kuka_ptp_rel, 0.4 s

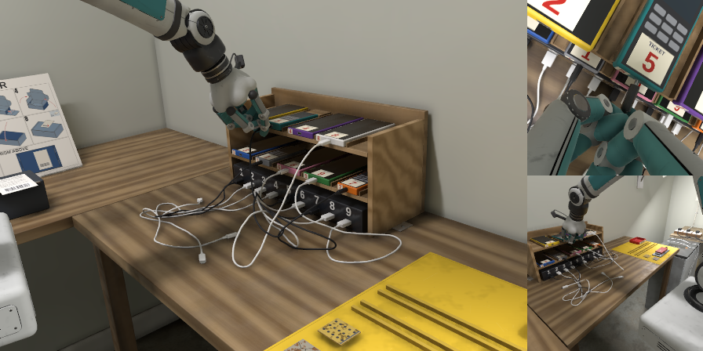R joints -17 14 103 -13 33 128, 669 149 174, 51 2 -86, -17 -98 -12, 2, tips 0 -1 136, -21 7 89, 5 10 147, 15 2 113, 9 -6 116. Torso joints 549. Base. Camera 165 -793 459, 45 83 -34, 86 -50 -7

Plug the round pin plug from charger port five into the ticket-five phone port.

GRIP(21.2)
SET_thumb({thumb_x 0.0, thumb_y -23.9, thumb_z 7.5})
SET_middle({middle_x 10.1, middle_y 23.0, middle_z 7.1})
